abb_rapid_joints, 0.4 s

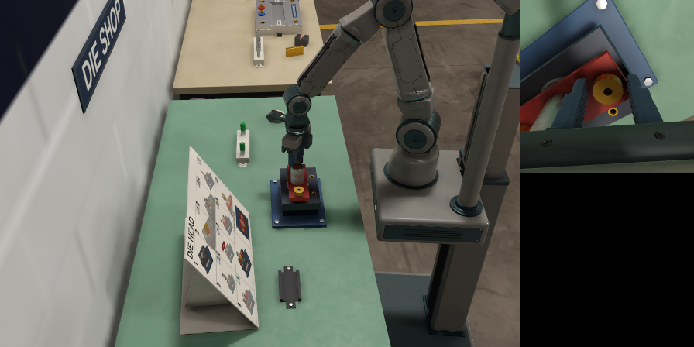R joints 16 13 23 132 -9 36 -144, 413 28 108, 0 0 -100, -38 -92 0, 40. Torso joints 539. Base. Camera 365 1414 1155, 9 -78 -62, -100 -9 -3
MoveAbsJ [16.4,13.0,23.0,132.0,-8.8,36.1,-144.5], vmax, fine, tool0;
g_MoveTo 40.4;
Set_torso [538.6];
Set_base [0.0,0.0,0.0];

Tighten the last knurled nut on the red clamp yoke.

MoveAbsJ [16.4,12.9,23.0,132.0,-8.7,36.1,-144.5], vmax, fine, tool0;
g_MoveTo 0.4;
